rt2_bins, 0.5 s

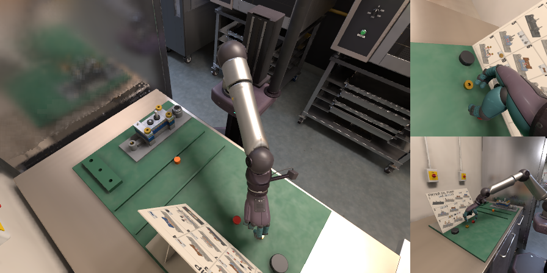R 560 451 71, -2 0 -100, 74 67 -1, 46, tips 15 16 124, 24 77 125, 6 77 125, -10 40 66, -21 39 59. Base. Camera 849 449 817, -47 -38 -79, -65 76 2

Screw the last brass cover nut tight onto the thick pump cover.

0 131 142 123 128 128 125 133 128 128 128 128 128 128 128 128 128 128 128 128 128 128 128 128 128 128
